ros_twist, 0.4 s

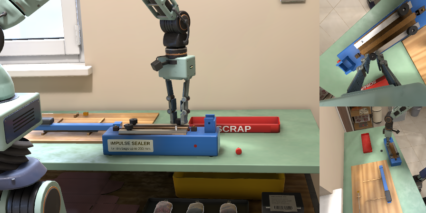R 415 -402 100, -1 0 -100, 37 93 0, 22. Base. Camera -1110 -613 504, 96 17 -23, 16 -99 -5

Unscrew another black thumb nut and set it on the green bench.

twist: {linear: {x: -0.001, y: -0.001, z: 0.000}, angular: {x: -0.01, y: -0.03, z: 2.05}}
gripper: {position: 0.012}
cmd_vel: {linear: {x: 0.000, y: 0.000}, angular: {z: 0.000}}
